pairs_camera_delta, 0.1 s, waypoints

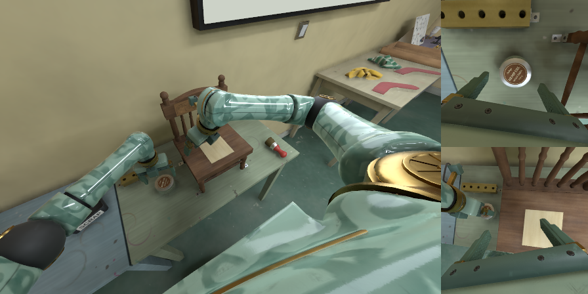R -77 -15 526, -33 38 86, 63 -59 50, 104. L -255 128 623, 1 65 76, 94 -26 21, 104. Base. Head -31 50. Camera 651, 0 -64 -76

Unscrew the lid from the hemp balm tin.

R: position x=+0 y=+0 z=+0 | L: position x=+1 y=+27 z=+34 rotation rx=+0.0 ry=+0.0 rz=+0.0 | base forward=+0 left=+1 turn_left=+0.0 | head pan=+0.2 tilt=+0.0
